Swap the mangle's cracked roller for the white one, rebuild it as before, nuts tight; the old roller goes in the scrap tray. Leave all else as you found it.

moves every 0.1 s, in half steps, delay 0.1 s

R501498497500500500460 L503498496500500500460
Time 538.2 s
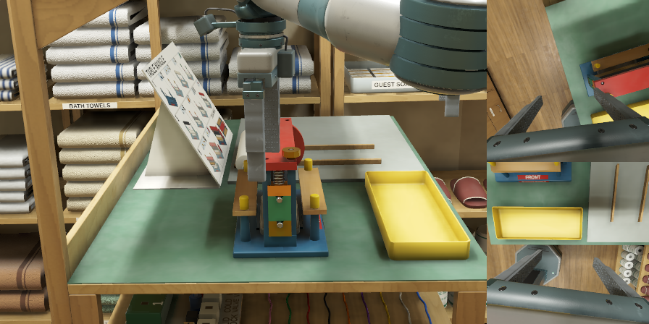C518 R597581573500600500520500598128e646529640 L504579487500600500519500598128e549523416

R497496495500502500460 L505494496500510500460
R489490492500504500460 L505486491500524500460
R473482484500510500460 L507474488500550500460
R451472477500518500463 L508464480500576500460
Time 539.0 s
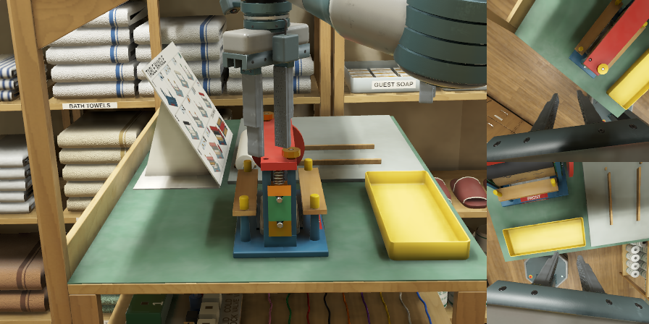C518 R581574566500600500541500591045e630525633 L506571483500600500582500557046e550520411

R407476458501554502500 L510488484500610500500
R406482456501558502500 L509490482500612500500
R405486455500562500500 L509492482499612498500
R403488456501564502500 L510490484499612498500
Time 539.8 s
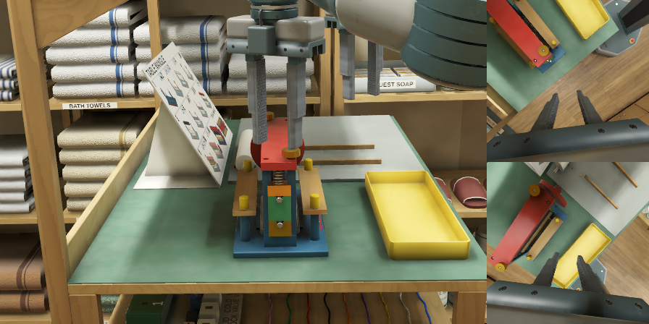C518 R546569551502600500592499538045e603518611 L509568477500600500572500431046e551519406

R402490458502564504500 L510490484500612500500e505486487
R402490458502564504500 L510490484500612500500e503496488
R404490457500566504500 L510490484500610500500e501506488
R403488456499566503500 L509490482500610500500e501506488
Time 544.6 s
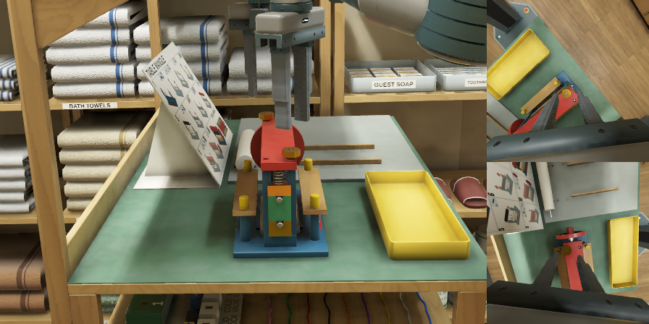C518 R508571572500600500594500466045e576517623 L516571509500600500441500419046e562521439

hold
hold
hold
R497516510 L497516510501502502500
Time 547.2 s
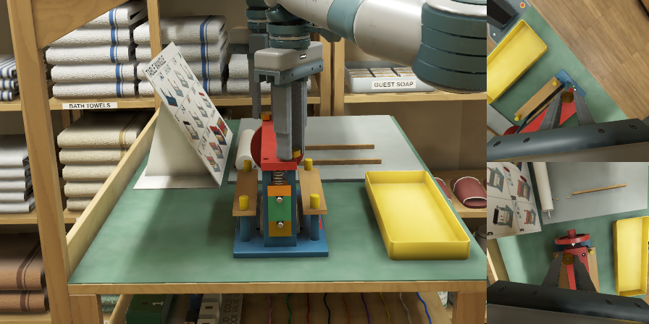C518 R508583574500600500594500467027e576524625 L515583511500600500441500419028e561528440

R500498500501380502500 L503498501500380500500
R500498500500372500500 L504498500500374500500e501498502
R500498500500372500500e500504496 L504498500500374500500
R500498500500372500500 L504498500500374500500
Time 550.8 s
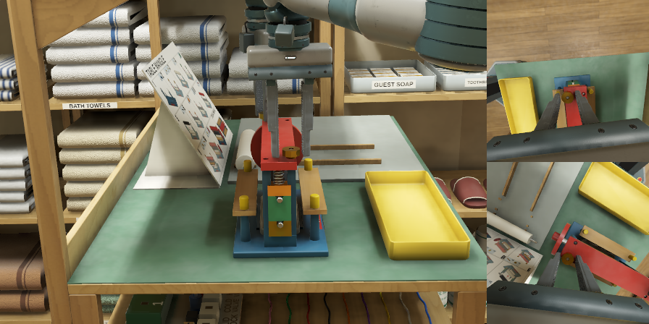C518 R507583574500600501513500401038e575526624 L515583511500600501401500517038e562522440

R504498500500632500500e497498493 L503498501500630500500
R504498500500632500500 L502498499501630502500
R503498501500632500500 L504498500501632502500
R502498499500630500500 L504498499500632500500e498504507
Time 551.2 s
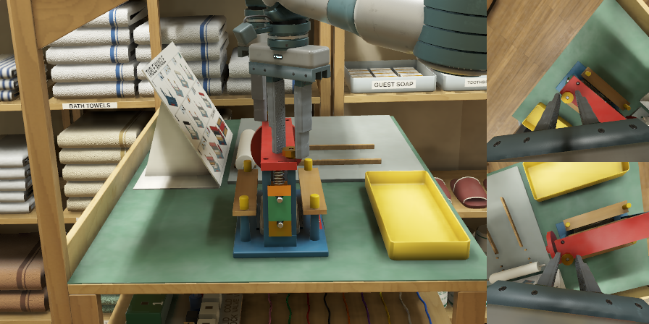C518 R508583574501600500437501423038e575526625 L515583511501600501444500583038e561525440

R502498499500630500500e497502493 L504500499498632501500
R502498499500632500500 L502498499498630501500
R503496501500632500500 L503498501500630500500
R504498500500632500500e498498494 L503498501500632500500
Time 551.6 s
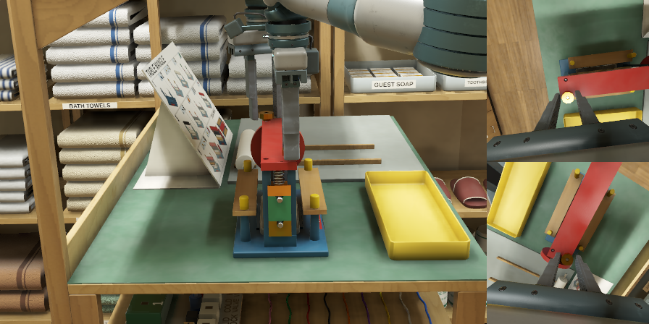C518 R507583574500600500400500493038e575526625 L515583511501600500521500598038e561525440

R503498501500632500500 L502498499500632500500
R502498499500632500500 L502498499501632502500
R504498499500632500500e497500493 L502498499500630500500e498504505
R504498499500630500500 L502498499500630500500
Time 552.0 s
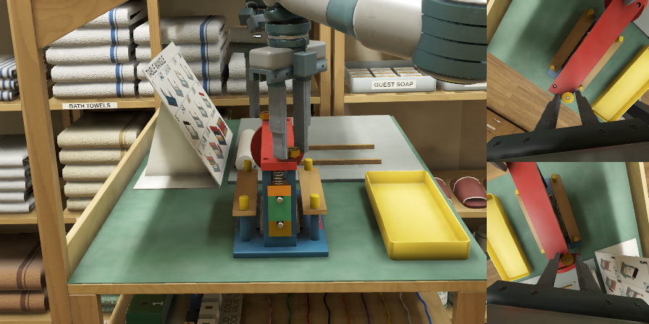C518 R507583574500600500426500568038e576525625 L515583511500600500586500551038e561526440

R503498501500630500500 L503498501500632500500
R503498501500632500500e497500493 L503498501501632502500
R503498501500632500500 L503498501501632502500
R502498499500632500500 L502498499501630502500e498500505
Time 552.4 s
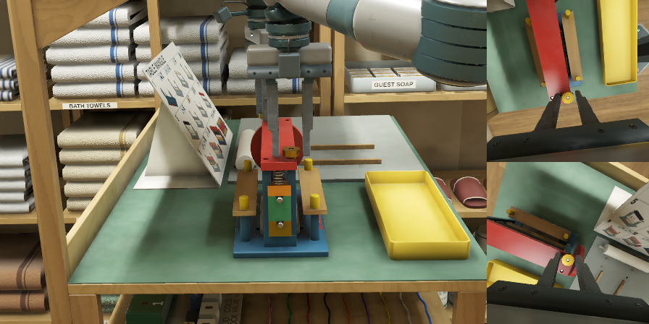C518 R507583574500600500498500600038e576525625 L515583511500600500596500473038e561527440

R504498499500632500500 L502498499500630500500
R504498500500632500500e497500493 L502498499500632500500
R503498501498632501500 L502498499500632500500
R503498501498630501500e499496496 L503498501501632502500
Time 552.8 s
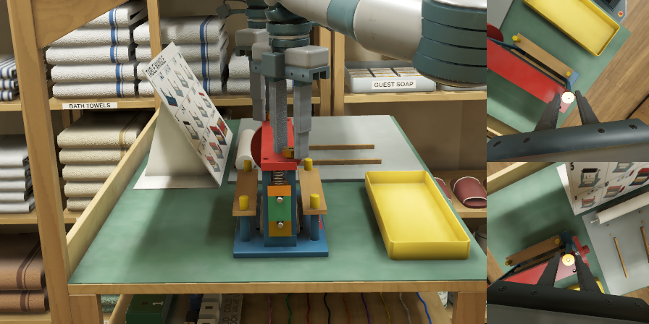C518 R508583574500600500572500570038e576524625 L515583511500600500547500412038e561527440

R503498501500630500500 L503498501501630502500
R503498501500632500500 L503498501500630500500e501502502
R502498499500632500500e500498494 L502498499500632500500
R502498499500616500462 L502498499500618500462
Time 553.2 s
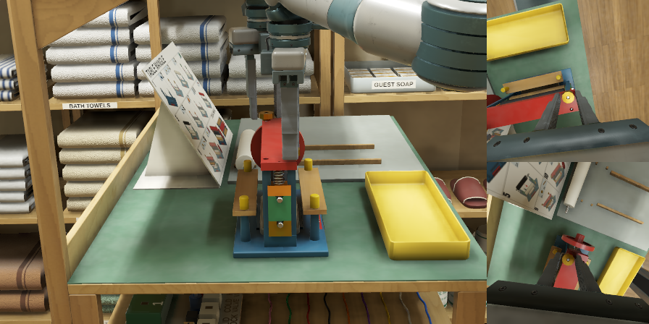C518 R507583574500600500600500496038e576524625 L515583511500600500469500405038e561527440

R502496499500542500500 L503498501500542500500
R504498499500456500500 L504498500500454500500
R504498499500394500500 L504498499500392500500
R504498500500372500500e499506496 L504498500500372500500e498498507
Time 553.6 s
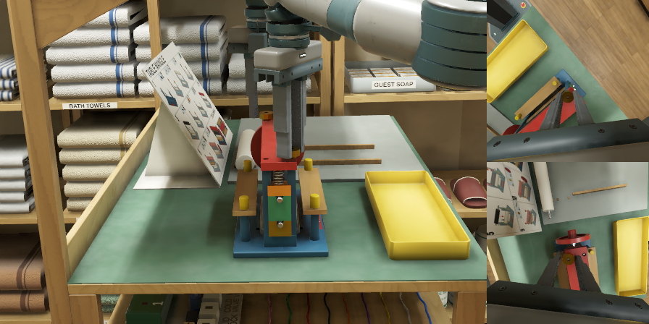C518 R507583574500600500598500481038e576524625 L515583511500600500454500411027e561528440

R503498501500368500500 L504498500500368500500
R501498502498368501500 L504498500500368500500
R501498502498368501500e499506496 L504498500500368500500
R500498500498368501500 L504498500500368500500
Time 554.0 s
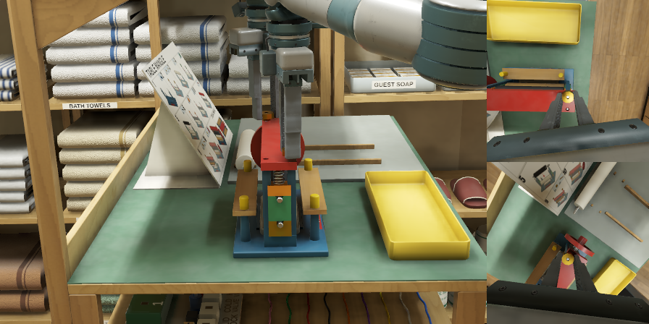C518 R508583574500600500581500558028e576525625 L515583511499600500532500405027e561527440

R500498500501370502500 L503498501500368500500e497494510
R500498500499370503500 L503498503500366500500
R500498500499368503500e499502496 L503498503500366500500
R500498500498368501500 L503498503500368500500
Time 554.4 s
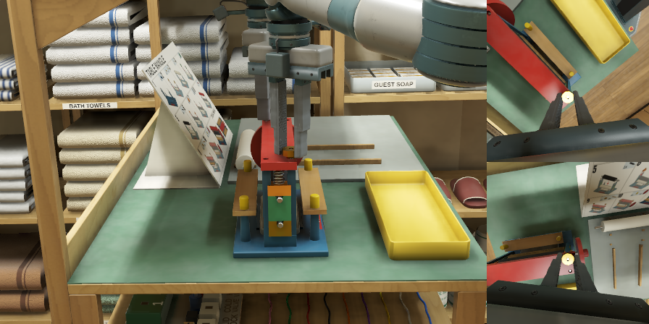C518 R508583574501600500514500599028e576525625 L515583511500600499591500459027e561526440

R499498498498368501500 L503498503500368500500e498498507
R499498498498368501500 L503498503500368500500
R499498498498368501500e497504493 L503498503500368500500
R499498498498368501500 L501498504500368500500
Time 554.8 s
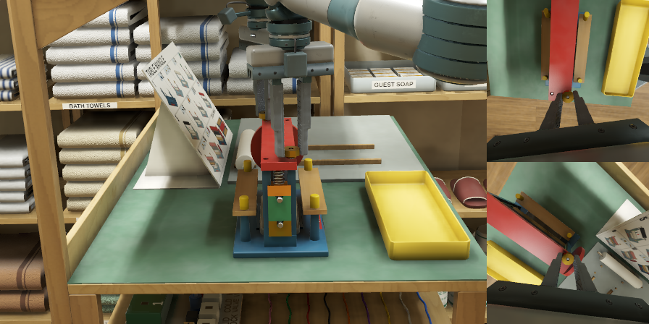C518 R508583574501600500438500578028e576525625 L516583511500600499593500538027e561526440

R499498498498368501500 L501498504500368500500e498496507
R501498497498368501500 L501498502500366500500
R501498497498368501500e498502494 L501498502500366500500
R501498497498368501500 L501498502500366500500e500494504
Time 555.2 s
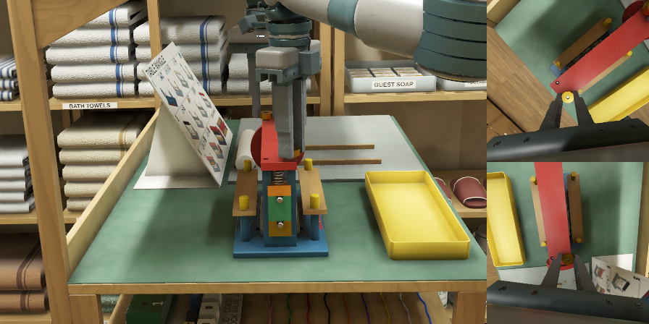C518 R508583574500600500400500509028e576525625 L516582511501600500536500593027e561525440

R501498497500368500500 L501498502500368500500
R501498497500368500500 L501498502500368500500
R501498497500368500500 L500498500500368500500
R501498497500368500500e497502493 L500498500500368500500e500492504
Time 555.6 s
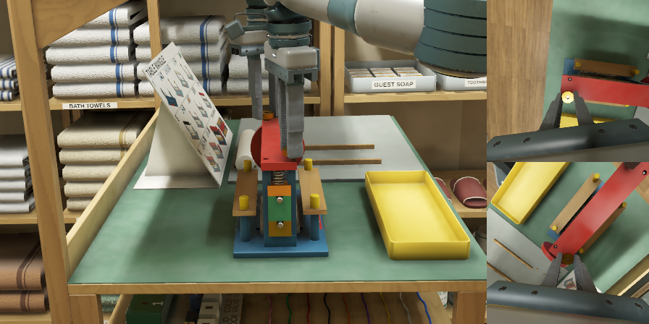C518 R508582574500600500425500433028e575526625 L516582511501600500457500591027e561524440

R504498499500368500500 L500498500500368500500
R504498499500368500500 L500498500500366500500
R504498499500368500500 L500498500500366500500
R502498499500376500500e497500493 L500498500500374500500
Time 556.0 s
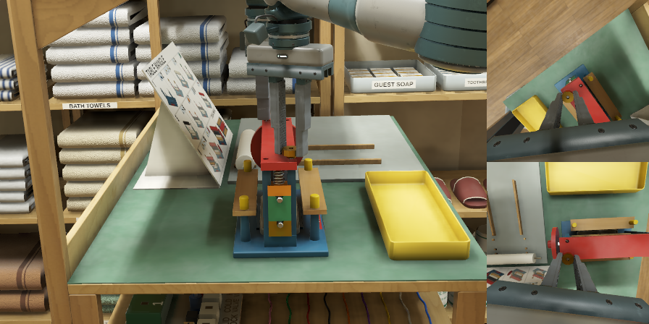C518 R507582574500600500497500400028e575526625 L516582511500600501405500531027e562523440

R502498499500414500500 L502498499500412500500
R503498501500456500500
L502498499
hold
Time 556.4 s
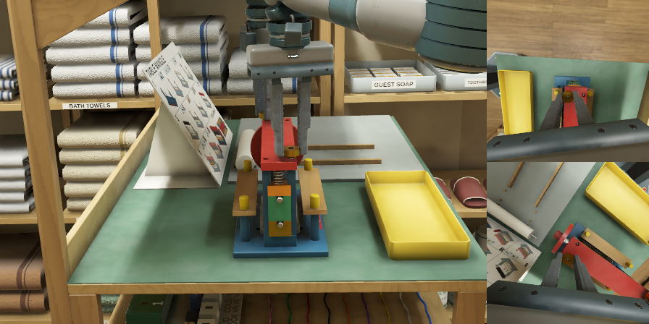C518 R507582574500600500544500410028e576526625 L515582511500600501401500483027e562523439

hold
R503498501500546500510 L502498499500544500511e498496507
R503498501500590500500 L502498499500590500500
R504498499500624500500 L502498499500622500500
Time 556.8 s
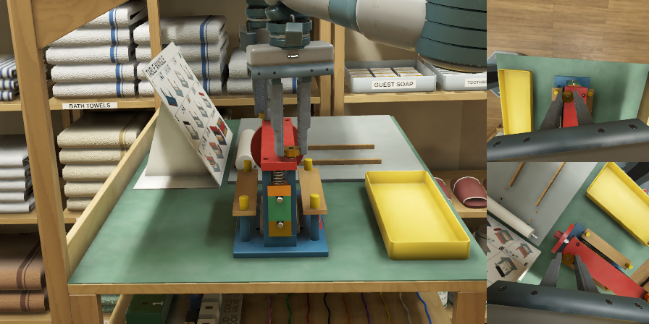C518 R507582574500600500531500405038e576526625 L515582511500600501400500497038e562522439

R504498499500630500500e493500488 L503498501500630500500
R504498499500632500500 L504498500500632500500
R503496501500632500500 L504498500500632500500
R503496501500632500500e497500491 L504498500500632500500e496504508
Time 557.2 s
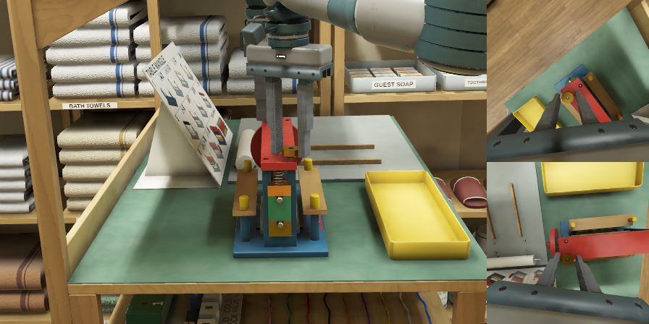C518 R508582574500600500454500411038e576526625 L515582511501600501428500569038e562524440

R503498501500632500500 L502498499500632500500
R502498499500632500500 L502498499501632502500
R504500499500632500500e497500493 L502498499501632502500
R502498499500630500500 L502498499501632502500
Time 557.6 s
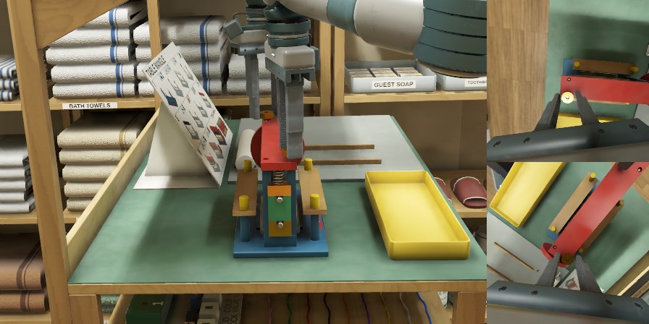C518 R508582574500600500404500473038e576526625 L516582511501600501501499600038e561525440

R502498499500630500500 L502498499498632501500e497502510
R503498501500632500500 L503498501498630501500
R504498500500632500500e498502494 L503498501498630501500
R504498500500632500500 L503496501500632500500
